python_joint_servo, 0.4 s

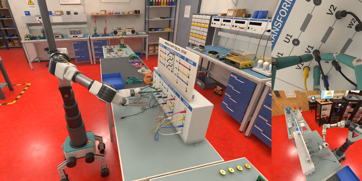R joints 70 42 -116 93 -36 -69 -50, 754 -189 966, 100 -6 -5, -5 1 -100, 20, tips 0 -16 200, 14 8 200, -14 8 200. Torso joints 394. Base. Camera 258 -1279 1619, 24 85 -48, 96 -28 -1
arm.servo_j([1.217, 0.739, -2.023, 1.626, -0.623, -1.205, -0.881])
arm.gripper.move(0.020)
arm.move_thumb(0.000, -0.016, 0.200)
arm.move_index(0.014, 0.008, 0.200)
arm.move_middle(-0.014, 0.008, 0.200)
torso.move(0.394)
base.move(0.000, 0.000, 0.000)

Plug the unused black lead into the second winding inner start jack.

arm.servo_j([1.206, 0.732, -2.022, 1.612, -0.644, -1.221, -0.866])
arm.gripper.move(0.017)
arm.move_thumb(0.000, -0.014, 0.200)
arm.move_index(0.012, 0.006, 0.200)
arm.move_middle(-0.012, 0.007, 0.199)
